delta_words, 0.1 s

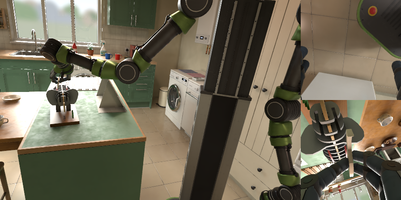R -466 298 993, -49 72 49, -84 -24 -48, 0, tips 0 -9 145, 12 8 146, -12 7 146. L 620 798 646, 4 100 -9, -36 10 93, 126, tips 0 75 145, 12 -74 147, -12 -74 147. Base. Camera 1427, 3 34 94, 100 -9 0

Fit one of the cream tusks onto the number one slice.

R right 4 down 18 near 7 tipnear 2 ccw 1 tipright 7t500520490i500480489m500481490 L right 0 B500500500
